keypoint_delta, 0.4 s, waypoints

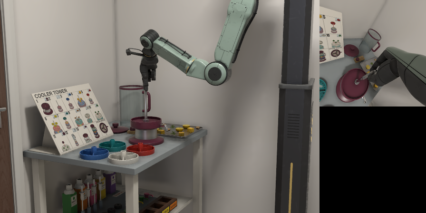R -69 279 2125, -1 100 0, -3 0 100, 1, tips 18 42 148, 22 69 150, 8 54 76, -13 52 68. Camera 548, 0 17 98, 100 1 0

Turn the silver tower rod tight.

R498499500496501505508501494t503511497i502489496m500500500r500500500
